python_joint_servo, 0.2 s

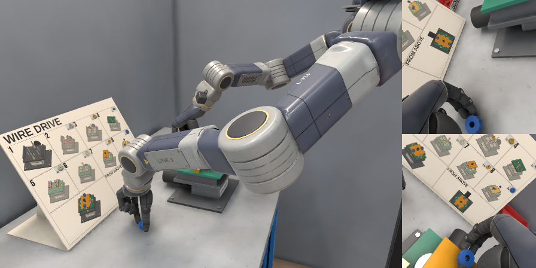R joints 16 61 -82 82 35 -77 59, 535 -1 140, -12 -1 -99, 99 11 -12, 19, tips 15 31 124, 24 63 125, 7 65 125, -10 43 56, -22 42 51. L joints 46 60 -96 60 83 -45 -35, 562 230 20, -9 10 -99, -70 70 13, 33, tips 15 -23 125, 24 -70 126, 6 -71 125, -10 -40 66, -22 -39 59. Torso joints 681. Base. Camera 190 797 486, 34 -88 -33, -93 -35 0
right.servo_j([0.278, 1.068, -1.425, 1.427, 0.609, -1.340, 1.027])
right.gripper.move(0.019)
right.move_thumb(0.015, 0.031, 0.124)
right.move_index(0.024, 0.063, 0.125)
right.move_middle(0.007, 0.065, 0.125)
right.move_ring(-0.010, 0.043, 0.056)
right.move_little(-0.022, 0.042, 0.051)
left.servo_j([0.807, 1.049, -1.680, 1.045, 1.453, -0.784, -0.614])
left.gripper.move(0.033)
left.move_thumb(0.015, -0.023, 0.125)
left.move_index(0.024, -0.070, 0.126)
left.move_middle(0.006, -0.071, 0.125)
left.move_ring(-0.010, -0.040, 0.066)
left.move_little(-0.022, -0.039, 0.059)
torso.move(0.681)
base.move(0.000, 0.000, 0.000)

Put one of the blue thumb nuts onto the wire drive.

right.servo_j([0.114, 1.052, -1.330, 1.308, 0.513, -1.604, 1.484])
right.gripper.move(0.004)
right.move_thumb(0.018, 0.053, 0.117)
right.move_index(0.023, 0.055, 0.122)
right.move_middle(0.006, 0.052, 0.119)
left.servo_j([0.806, 1.048, -1.680, 1.043, 1.453, -0.783, -0.616])
left.move_middle(0.007, -0.071, 0.125)
